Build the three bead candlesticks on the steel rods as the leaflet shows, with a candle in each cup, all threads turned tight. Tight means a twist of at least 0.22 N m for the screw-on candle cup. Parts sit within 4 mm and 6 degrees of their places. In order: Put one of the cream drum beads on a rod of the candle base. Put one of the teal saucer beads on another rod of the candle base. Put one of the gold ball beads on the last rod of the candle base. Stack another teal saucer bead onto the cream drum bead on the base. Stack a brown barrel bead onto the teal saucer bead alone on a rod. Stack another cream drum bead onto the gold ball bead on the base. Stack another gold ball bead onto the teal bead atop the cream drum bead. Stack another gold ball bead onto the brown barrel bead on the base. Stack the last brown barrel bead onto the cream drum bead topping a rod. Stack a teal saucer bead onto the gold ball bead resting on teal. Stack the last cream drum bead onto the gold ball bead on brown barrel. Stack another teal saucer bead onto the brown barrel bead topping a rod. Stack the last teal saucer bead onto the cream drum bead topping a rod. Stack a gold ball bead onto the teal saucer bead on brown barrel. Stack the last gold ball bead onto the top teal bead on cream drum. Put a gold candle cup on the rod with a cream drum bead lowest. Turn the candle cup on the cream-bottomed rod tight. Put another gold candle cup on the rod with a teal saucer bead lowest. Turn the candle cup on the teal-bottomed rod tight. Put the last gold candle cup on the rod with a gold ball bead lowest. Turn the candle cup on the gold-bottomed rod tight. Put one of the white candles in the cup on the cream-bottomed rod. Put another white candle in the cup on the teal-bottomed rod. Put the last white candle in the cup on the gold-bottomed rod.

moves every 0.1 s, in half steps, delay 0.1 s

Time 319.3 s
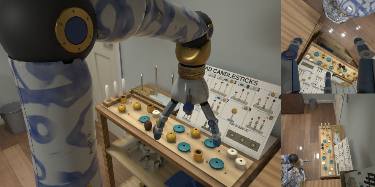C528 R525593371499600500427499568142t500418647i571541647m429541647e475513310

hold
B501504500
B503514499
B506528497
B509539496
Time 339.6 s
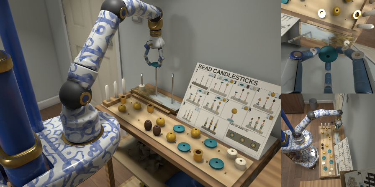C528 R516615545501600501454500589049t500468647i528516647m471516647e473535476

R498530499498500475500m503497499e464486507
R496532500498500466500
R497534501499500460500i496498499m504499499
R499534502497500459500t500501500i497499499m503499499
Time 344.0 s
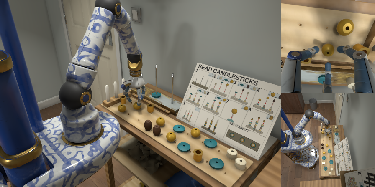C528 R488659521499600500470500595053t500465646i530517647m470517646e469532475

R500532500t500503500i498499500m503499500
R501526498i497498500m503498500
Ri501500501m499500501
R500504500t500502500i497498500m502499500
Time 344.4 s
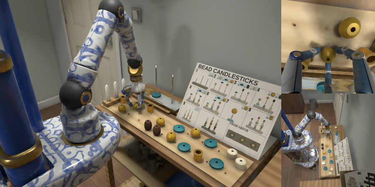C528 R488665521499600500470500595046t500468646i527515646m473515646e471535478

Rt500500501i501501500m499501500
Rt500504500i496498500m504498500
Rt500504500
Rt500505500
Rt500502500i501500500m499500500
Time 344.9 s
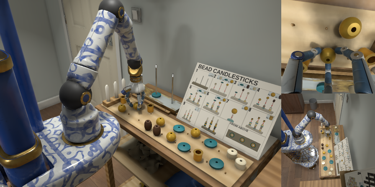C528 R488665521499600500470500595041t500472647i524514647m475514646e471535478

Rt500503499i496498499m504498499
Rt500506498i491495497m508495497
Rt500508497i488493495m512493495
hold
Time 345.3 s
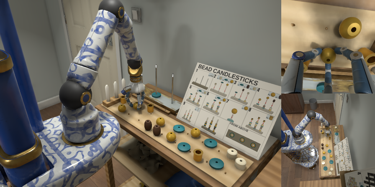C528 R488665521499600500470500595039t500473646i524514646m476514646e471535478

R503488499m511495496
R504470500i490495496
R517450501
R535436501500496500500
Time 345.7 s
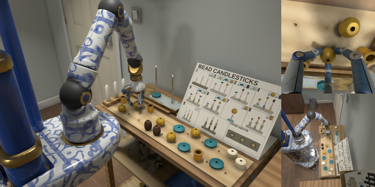C528 R488662521499600500470500595038t500473646i523513646m476513646e470533476

R553424500500494500500
R561418502500494500500
R565416502500494500500
R565416502499492502500
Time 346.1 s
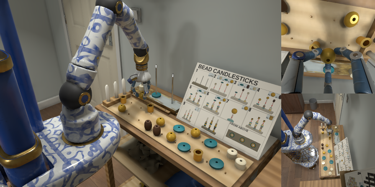C528 R500645521499600501466499594038t500473646i523513646m476514646e471528466

R567416503497492501500
R567418503498492499500
R569420503500492500500
R570418502500492500500
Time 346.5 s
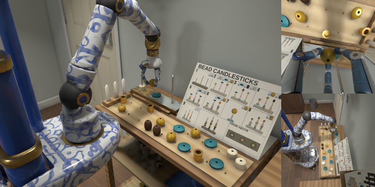C528 R512630522499600500462500592038t500473646i523513646m476514646e472527463

R570420502500492500500
R570422502500492500500
R565430502500494500500i489496496
R556444502498496499500
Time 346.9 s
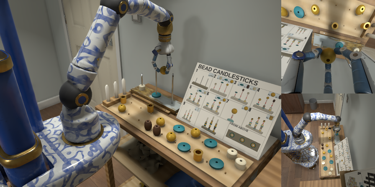C528 R526613522498600501456499590038t500473646i523513646m476514646e476528462

R541464502
R528484502501498498500
R514496502
hold
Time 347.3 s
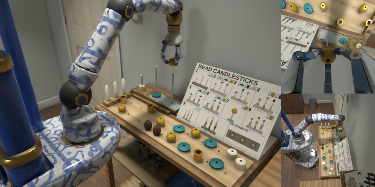C528 R535604523499600500454499589038t500474646i523514646m476514646e481532463

hold
hold
hold
R499522497t500505498i492497497m509498497
R499544497503500499500t500504499i493498498m507499498
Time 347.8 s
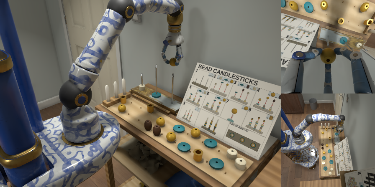C528 R536604523499600501454499589038t500474646i523514646m476514646e481532463

R499550497503500497500t500502499i495498499m506499499
R498540499503500497500i495499499m504499499
R498532499t500501500i496499499
R500528500501500498500m504499499
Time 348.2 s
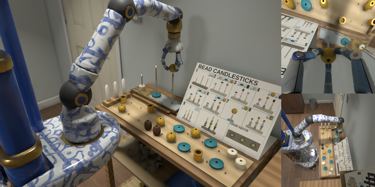C528 R536613522500600502454498589039t500473646i524514647m476515646e481532463

R500528500501500494500t500501500m503499499
R497530501500500485500i496499499
R496536500497500474500t500500499
R494540499496500465500i497499499
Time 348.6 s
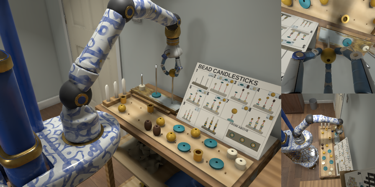C528 R536620522505600503454500589039t500473646i524514647m476515646e480531463

R493542501496500461500
R493542501497502459500t500501500m503499499
R493542501497502459500
R493542501496500461500
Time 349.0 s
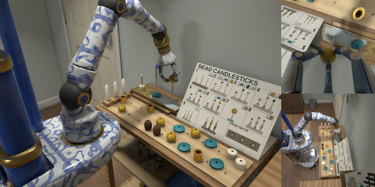C528 R535630522534594500457516589040t500472646i524514646m476515646e470528469

R493540501495500467500
R496542500498500477500
R496552500500500487500
R498564499
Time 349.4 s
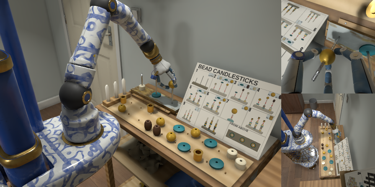C528 R535639522552585498461526588040t500472646i523514646m476515646e463531478

R498570499i499500500e494538550
R498568499e495540548
R498556499
R500542500i500498499m502498499
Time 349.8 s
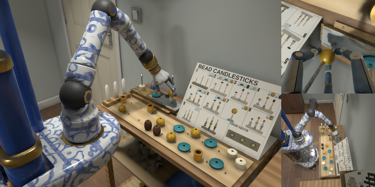C528 R535651522553585498462527588040t500471647i522514646m475515646e463537485

R500522500
R500508500
Ri499500500
hold
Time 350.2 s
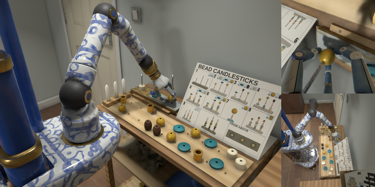C528 R535657522553584498462527588040t500471647i523513646m475515646e463541489

hold
R498500499t500501500i500499500m501499500
R496498500t500499500i501500500m499500500
Rt500498500m499501500
R493498501t500498500i502501500m499501500
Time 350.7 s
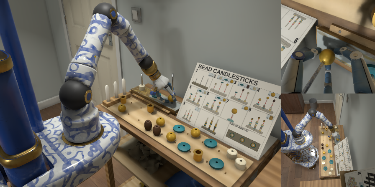C528 R535657522554584498462527588041t500471647i523513646m474515647e463541489

R480494500t500498500i503502500m498502500
R467488500t500496500i505503500m496502500
R458478496501502503500m497502500
R459474488501502507500t500498500m499500500
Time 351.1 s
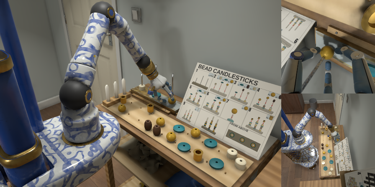C528 R531655522554584498462526588047t500468647i526515646m472517647e460539488

R465474466501504512500t500494500i507504501m495502500
R472476443502506519500t500494500i507504501m494503500
R485482418504506524500
R502488402504508530500
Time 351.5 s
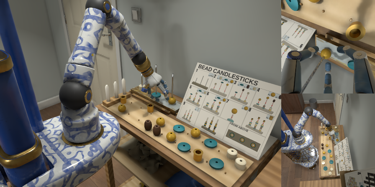C528 R523650516547588498462522590059t500462647i532519647m467519647e459531479

R516494395505510533500
R527500394504510535500
R537504396504510535500
R546506400504510535500
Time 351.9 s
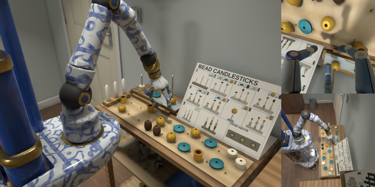C528 R524649495527596498464512593065t500460647i535520647m465520647e470525461

R552510407503508532500
R552514416503508528500
R542518438501506521500
R530518459501504512500
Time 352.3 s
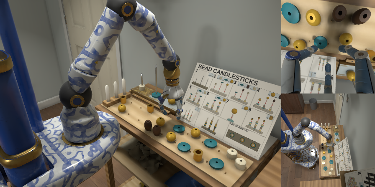C528 R534651476505600500468502595065t500460647i535520647m465520647e485528446

R516512481
R505504494
R500500500500500500500
hold
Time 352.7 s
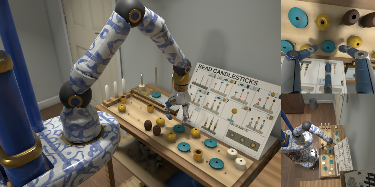C528 R538654471499600500470499595065t500460647i535520647m464520647e490531443

hold
R500518500
R500538500t500503500i497498500m503499500
R500548500t500503499i496498499m503498499
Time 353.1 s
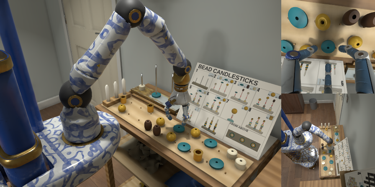C528 R538655471499600501470499595065t500460647i535520647m464520647e490532443

R500546500t500507498i492495498m508495498
R498538499t500501500i499499500m501499500
R500530500t500504500i496498500m504498500
R500516500t500499501i502502501m498501501
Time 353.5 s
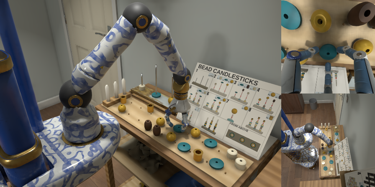C528 R538664471499600500470499595053t500465646i529517646m470517646e496537445

hold
hold
Rt500503500i498498500m502499500
Rt500505500i496497500m504498500
Rt500505500
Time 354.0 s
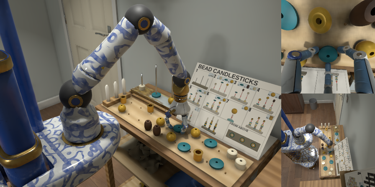C528 R538666471499600500470499595054t500466647i530517647m469518646e497538446

Rt500505500i496498500m504498500
Rt500502499i497499499m502499499
Rt500505498i493496498m507496498
Rt500508497i489493496m511494496
Rt500509497i489493496m512493496
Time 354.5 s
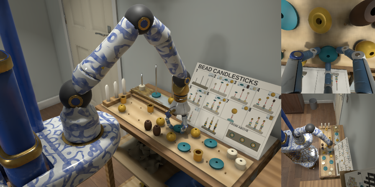C528 R538666471499600500470499595048t500469646i528516647m471517646e497538446

R500496500
R497478501i489494496
R494456504t500508498m510494497
R475442515
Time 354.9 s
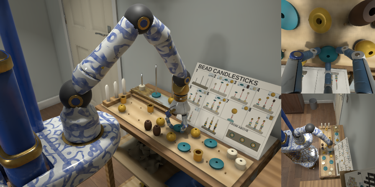C528 R537664471499600500470499595047t500469646i528516646m472516646e494535445

R455438530500498500500
R438440548499496502500
R428446564499494502500
R425454576
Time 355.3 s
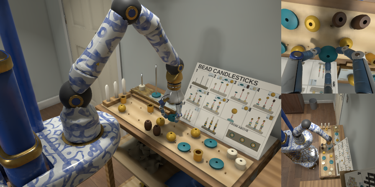C528 R527651478500600500468500595047t500469646i527516646m472516646e482527447

R426458583499496502500
R435462589499494502500
R439466593500494500500
R446468598502494501500
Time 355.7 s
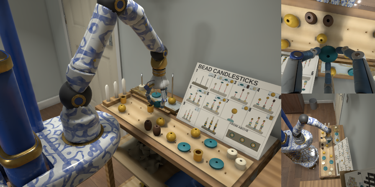C528 R514643493500600499465500594047t500469646i527516646m472516646e475524451

R451468601502494501500
R456472603501494503500
R461472608502494501500
R467474608502494501500
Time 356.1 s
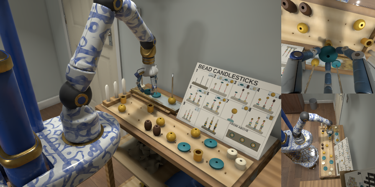C528 R504637514499600500462500592047t500469646i527516646m472516646e471525458

R471476610500494500500
R477478611500494500500
R481480612502494501500
R487482613
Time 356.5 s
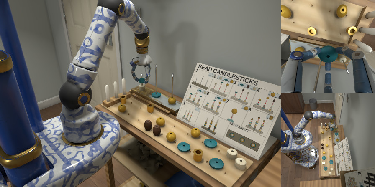C528 R497632537499600499458501591047t500469646i527516646m472516646e472531470

R492486611503496499500
R498496600503496499500
R500502581
R502508552503498499500m511495496
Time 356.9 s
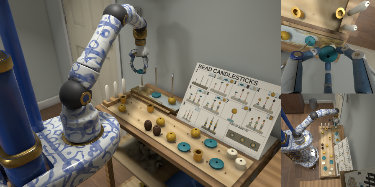C528 R495629560499600499455500589047t500469646i527516646m472516646e474543485

R503510526
R503506508
hold
hold
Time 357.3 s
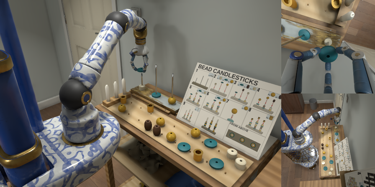C528 R496631567499600500454500589047t500469646i527516646m472516646e474549491

hold
R501504498
R499510497501500498500
R499516497
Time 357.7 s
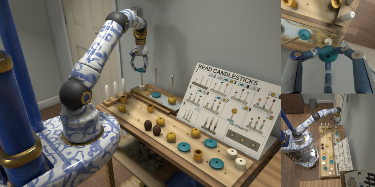C528 R496631567499600500454499589047t500469646i527516646m472516646e474549491

R498518499
R500522500
R500528500
R501542498
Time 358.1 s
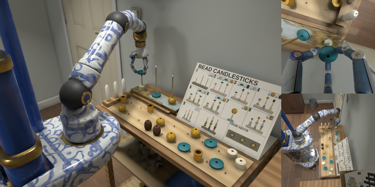C528 R495636567500600500454500589047t500469646i527516646m472516646e474550491

R500556500
R500564500
R500562500503500499500
R501548498
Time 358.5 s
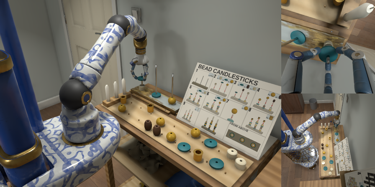C528 R495646567500600500454500589047t500469646i527516646m472516646e475554493

R501532498
R500516500500500500500
hold
hold
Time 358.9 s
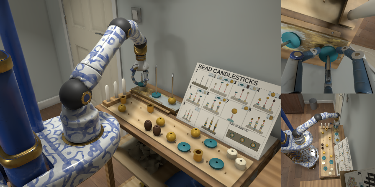C528 R495653567500600501454499589047t500469646i527516646m472516646e476556495

hold
Rt500504499i494497499m505497499
R500494500t500499500i499500500m501500500
R500474500i501500500m499500500
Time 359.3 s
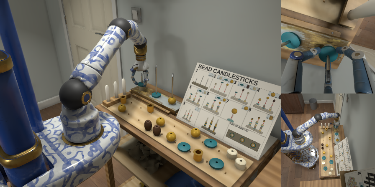C528 R495653567500600501454499589048t500468646i528516647m471516646e476556495

R501450498t500498500i501501500m499501500
R501426498500496500500t500498500i502501500m498501500
R502414496500492500500t500501500i498499500m502499500
R504424486500490500500t500505499i493496498m506497499
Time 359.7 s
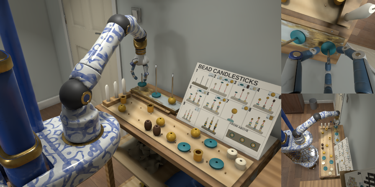C528 R496642566500600501452499588052t500466647i529517647m470517646e475552492

R505444469498488499500t500502500i498499500m501499500
R508464444497482501500t500502500i497498500m502499500
R508478420497478501500t500498501i502502501m499501501
R510494403499474502500i502501500
